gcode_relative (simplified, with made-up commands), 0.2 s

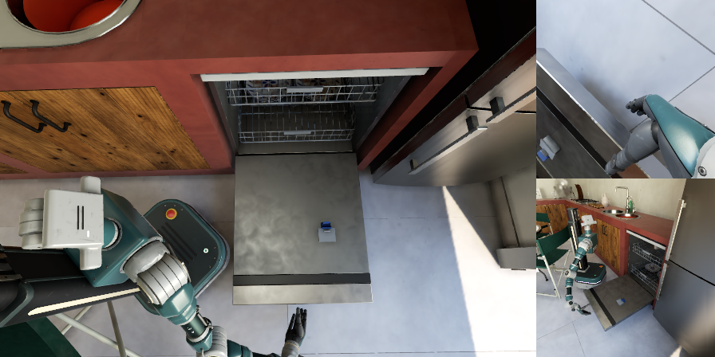R 223 -567 132, 79 59 -17, 6 -34 -94, 96, tips 15 -12 123, 21 106 124, 4 106 125, -13 107 122, -28 104 102. Camera 291 -348 1449, 19 21 -96, 69 -72 -2

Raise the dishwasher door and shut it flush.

G91 G1 X14.0 Y14.1 Z-16.9 A0.2 B0.1 C-0.2 S96.0
